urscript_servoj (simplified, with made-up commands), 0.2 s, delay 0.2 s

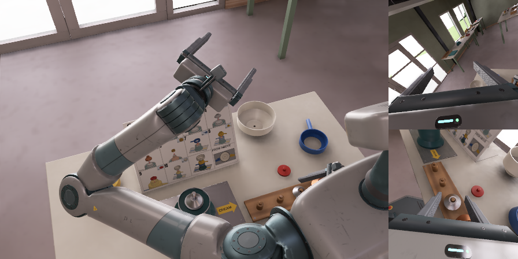R joints 28 66 -92 117 -19 -19 -115, 388 -239 852, 45 54 -71, 77 -64 0, 74. L joints 69 35 -26 144 -115 78 16, 507 52 1520, 61 -77 -21, -76 -49 -41, 128. Torso joints 917. Camera -117 435 2130, 58 -26 -77, -43 -90 -2
right: servoj([0.4920, 1.1509, -1.6063, 2.0364, -0.3232, -0.3287, -2.0129])
right: rq_move(107)
left: servoj([1.2096, 0.6195, -0.4478, 2.5151, -2.0047, 1.3661, 0.2865])
left: rq_move(0)
set_torso([0.917])

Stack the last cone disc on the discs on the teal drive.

right: servoj([0.4586, 1.1292, -1.5820, 1.9934, -0.3552, -0.3075, -1.9939])
